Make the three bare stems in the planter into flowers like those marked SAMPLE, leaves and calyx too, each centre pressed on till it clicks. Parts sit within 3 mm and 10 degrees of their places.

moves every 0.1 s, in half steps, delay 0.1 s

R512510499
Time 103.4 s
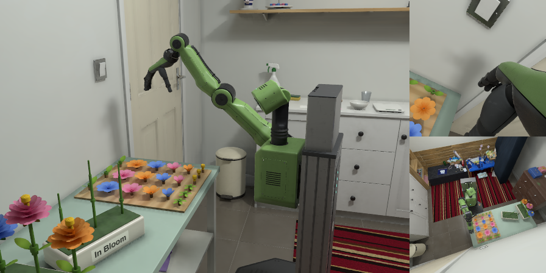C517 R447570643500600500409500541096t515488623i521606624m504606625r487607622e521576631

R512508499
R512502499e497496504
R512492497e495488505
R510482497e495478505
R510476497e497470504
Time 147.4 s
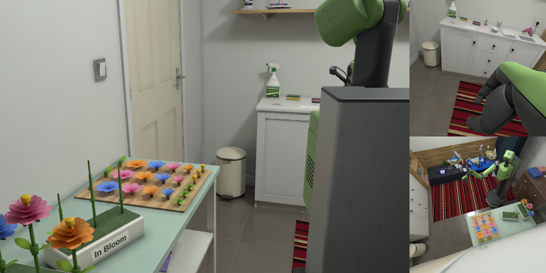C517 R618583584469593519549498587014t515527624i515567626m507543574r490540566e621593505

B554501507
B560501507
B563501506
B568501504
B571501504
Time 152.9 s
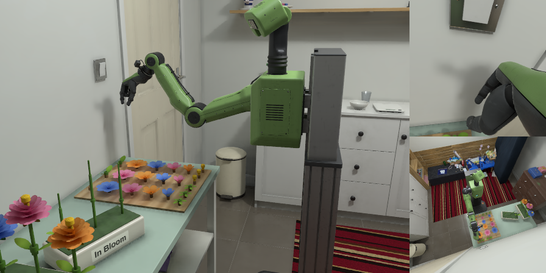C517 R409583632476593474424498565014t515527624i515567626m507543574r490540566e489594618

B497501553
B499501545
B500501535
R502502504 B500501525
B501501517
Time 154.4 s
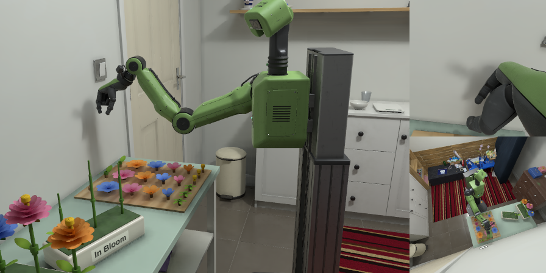C517 R398586603481594470414498550013t515527624i515567626m507543574r490540566e482596604

R492566513498506500500
R490580515498506500500
R492590519498506500500
R495598521498506500500
R499600522498506500500
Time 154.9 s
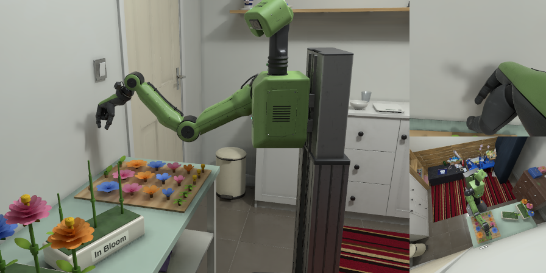C517 R395605606480593470416499555013t515527624i515567626m507543574r490540566e487607605

R502600520498506500500
R508594519500506500500
R510588519500506500500
R510574517
R512560515500504502500
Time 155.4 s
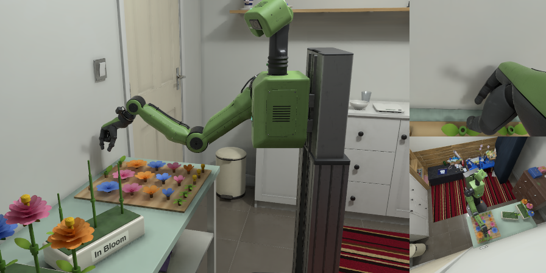C517 R395627610479593470419500558013t515527624i515567626m507543574r490540566e494616607

R511544511
R509528507
R507514505
hold
hold
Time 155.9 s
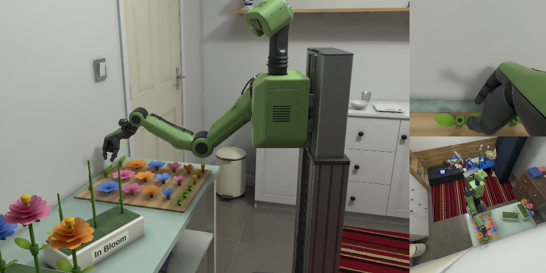C517 R396638612477593471420499560013t515527624i515567626m507543574r490540566e499621608

hold
hold
R500506496
R497516490498498500500
R494526481500494500500
R491530477500492500500
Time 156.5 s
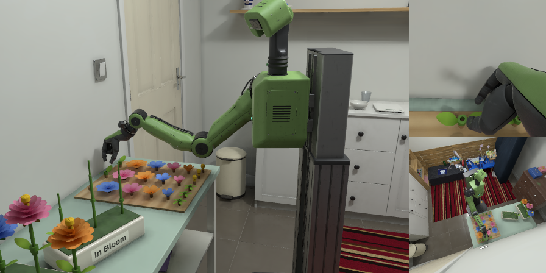C517 R395640610478593470419500559013t515527624i515567626m507543574r490540566e499621607

R494532481500494500500
R499530488500496500500
R501528494
R502524498
R504522501
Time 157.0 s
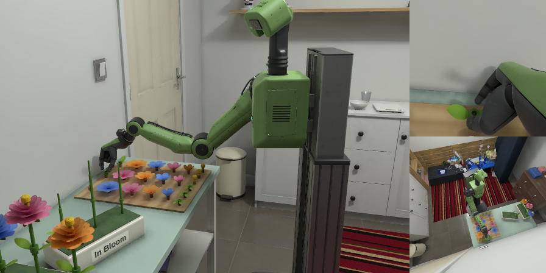C517 R393647607479593469417500556013t515527624i515567626m507543574r490540566e499622604

R504518501
R504510501
hold
hold
Rt500504500i501494500
hold
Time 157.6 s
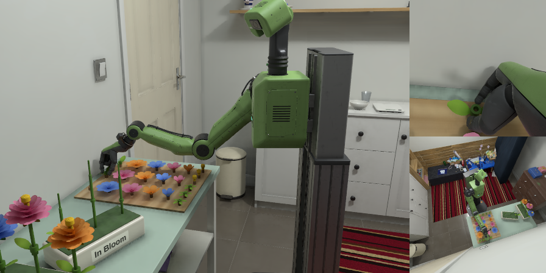C517 R393651606479593469417500556013t515527624i515567626m507543574r490540566e499622604

Rt500504500i501494500
Rt500504500i500497500
Rt500504500
Rt500502499i500496498
Rt500504499i501493498m500500497r500500498
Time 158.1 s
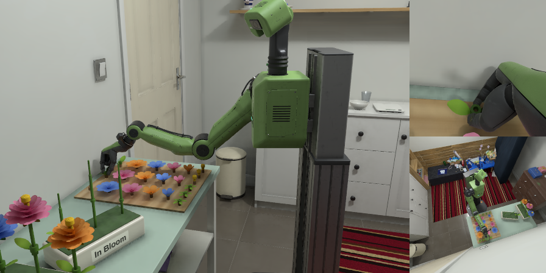C517 R393650607479593469417500556005t515532625i516561626m507543574r490540566e499622604

Rr500500497
R504496501t500506499i501494499m500500497
R504490501m500500497r500500497
R504482501m500500497r500500497
R504476501m500500497
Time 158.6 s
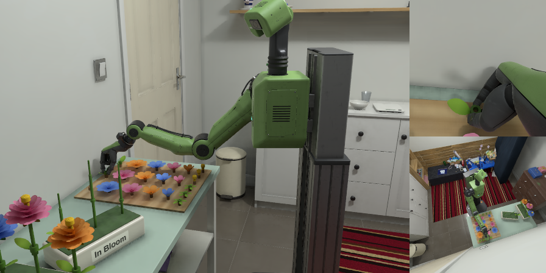C517 R393649607479593469417500556005t515532625i516559626m507544570r490540562e499622604

R504466501
R504452501m500501498r500501499
R503436510500502500500
R503422522500506500500
R504410534500508500500
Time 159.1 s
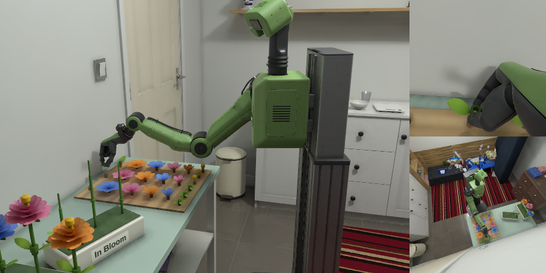C517 R393638608479593470418500557005t515532625i516559626m507545567r490541559e496618606

R507406541500510500500
R512404547500512500500
R516402546500514500500
R520402548500512500500
R524402547500512500500
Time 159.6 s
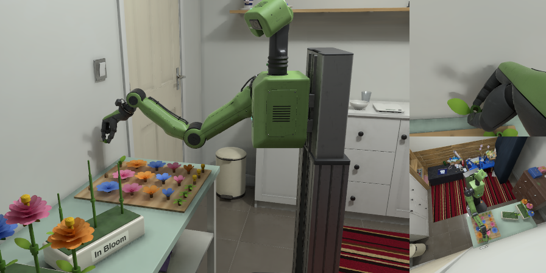C517 R395613618475593472424500565005t515532625i516559626m507545567r490541559e490609612

R530404547500512500500
R536404544500512500500
R542406543500512500500
R545412541500510498500t500505498m500499500
R543422539500510498500
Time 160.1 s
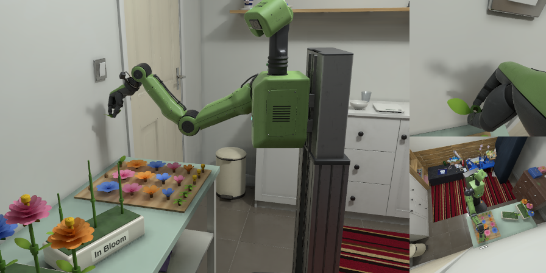C517 R402589628472593475431499573005t515532625i516559626m507545567r490541559e485597619

R540436531500508500500
R535454526500506500500
R529468521500504500500
R520482516t500506499
hold
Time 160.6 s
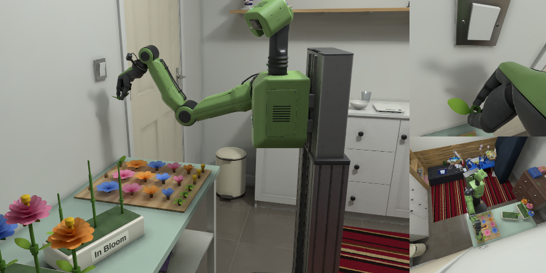C517 R409575633471593476436500577005t515532624i516559626m507544567r490541559e483591623

R509502507
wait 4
R509504509500500500500
R509504511
hold
R509502509
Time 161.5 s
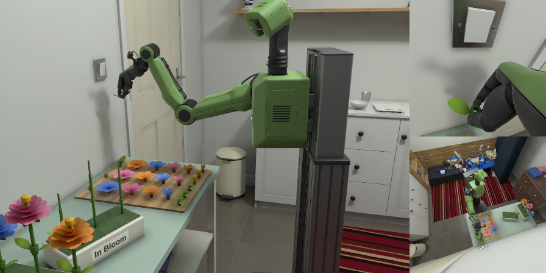C517 R409575634471593477436500577005t515532624i516559626m507544567r490541559e484591623

hold
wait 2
B500500496
B500500489
B500500481
B500500473
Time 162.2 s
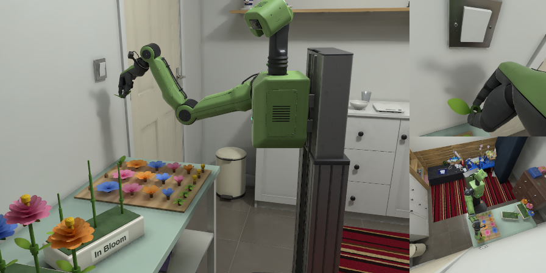C517 R410575636471593477437500578005t515532624i516559626m507544567r490541559e484591624

R509502509 B500500466
R509502509 B500500458
B500500452
B500500445
R511502507 B500500440
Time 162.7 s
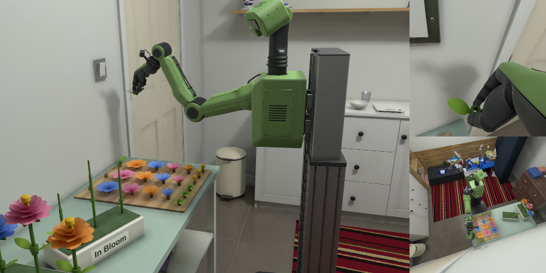C517 R425575660468593482449500586005t515532624i516559626m507544567r490541559e498591639

R511502507 B499500436
R509504507500500500500 B498501429
B498501422
B500501419
R511502505 B501501417
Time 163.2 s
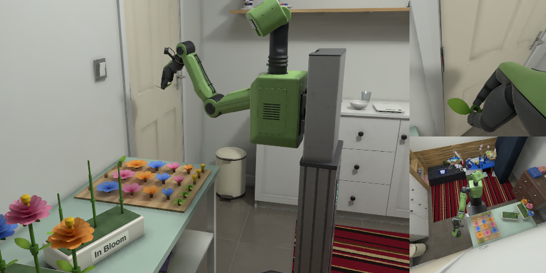C517 R452575690465593489469499595005t515532624i516559626m507544567r490541559e516591653

B501501415
B501501413
R514500500 B501501412
B501501410
B501501410
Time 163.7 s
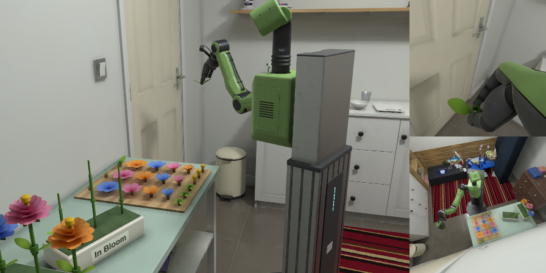C517 R504575723463593501503500600005t515532624i516559626m507544567r490541559e556590667

B501501411
B501501412
B500501415
B500501418
B501501421
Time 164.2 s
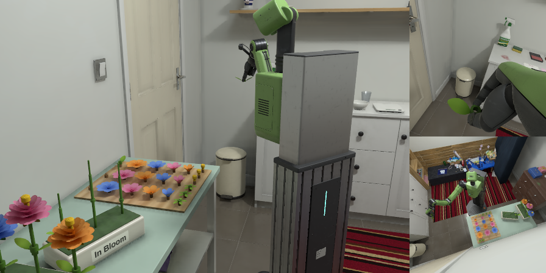C517 R559575737466593512533500594005t515532624i516559626m507544567r490541559e591590667

B501501424
B501501429
B500501435
R509502495 B501501441
B499501443
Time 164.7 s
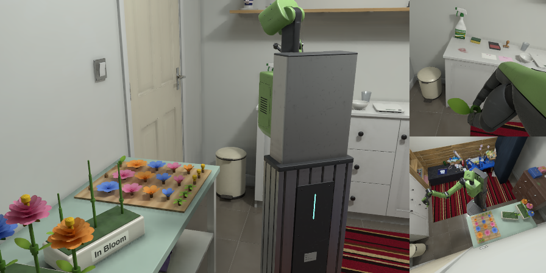C517 R604573734470593521556499583005t515532624i516559626m507544567r490541559e618590660

B500501451
B501501459
R557522501 B502501467
R534504482 B501501474
R530502478502498502500 B501501482
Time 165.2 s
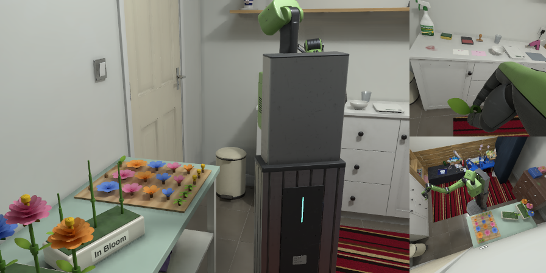C517 R630574730474593525568500573005t515532624i516559626m507544567r490541559e633589654

B500501489
hold
B495501500
R538508481 B489501502
B481501504
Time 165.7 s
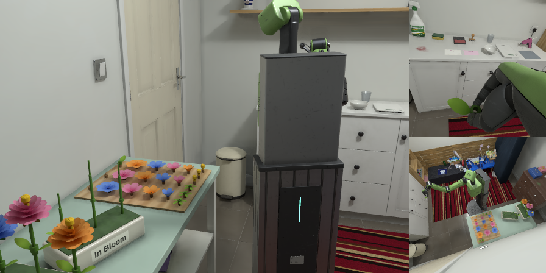C517 R635574727475593526571499571005t515532624i516559626m507544567r490541559e636589650

B474501507
B466500509
B460500511
B454499512
B448499511
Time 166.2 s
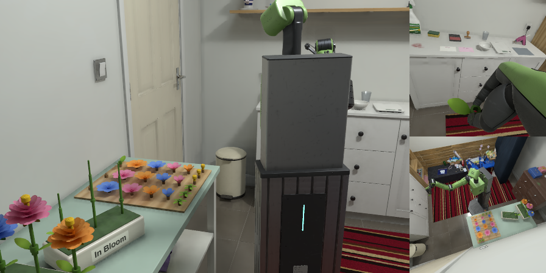C517 R637574710475593526572499570005t515532624i516559626m507544567r490541559e637589632

B442498510
B438498508
B434498507
B430498505
B427498504
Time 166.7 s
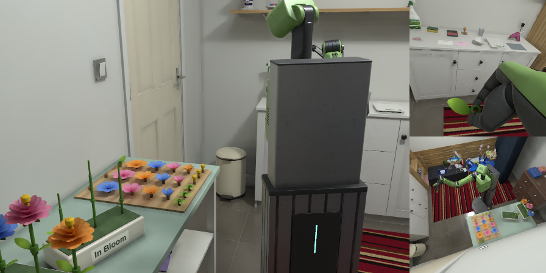C517 R637574679475593526571499571005t515532624i516559626m507544567r490541559e638589600

B425497504
B423498502
B423498498
B423498497
B423498498
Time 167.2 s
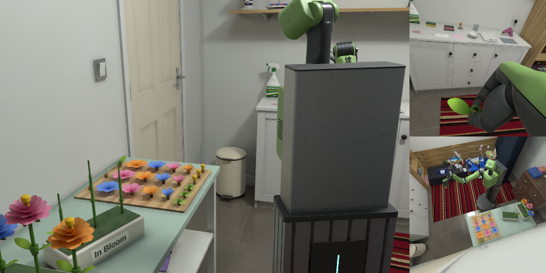C517 R637573641475593526570499571005t515532624i516559626m507544567r490541559e639590562

B425499496
B427499495
B430499496
B433499498
B437499497
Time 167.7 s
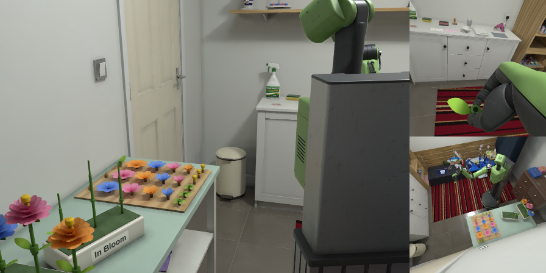C517 R643573602474593526570499571005t515532624i516559626m507544567r490541559e641590524

B441499497
B447499497
B452499497
B458500496
B465500496
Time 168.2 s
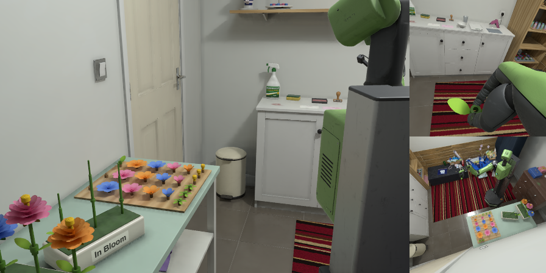C517 R646575574474593526569500572005t515532624i516559626m507544567r490541559e643590498

B472500496
B479500498
B486500498
B493500499
B498500503
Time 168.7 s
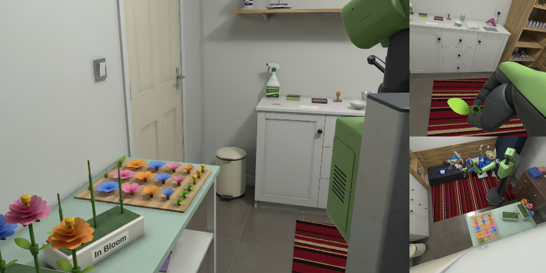C517 R648573561474593526570500571005t515532624i516559626m507544567r490541559e644590488

B500500511
B501500521
R496510500 B500500530
B500500538
R498510500 B500500546
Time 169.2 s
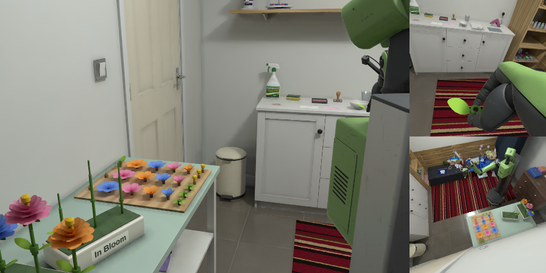C517 R638574565472593525566500575005t515532624i516559626m507544567r490541559e637590492

B500500553
R498510502 B500500559
B500499566
R498508498 B500499571
R500510498500500500500 B500499576
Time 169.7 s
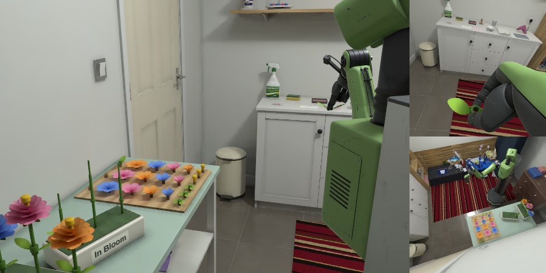C517 R601574572468593518549500587005t515532624i516559626m507544567r490541559e613590501

B500498579
B500498583
B501498586
R498508500 B501498588
B501498588
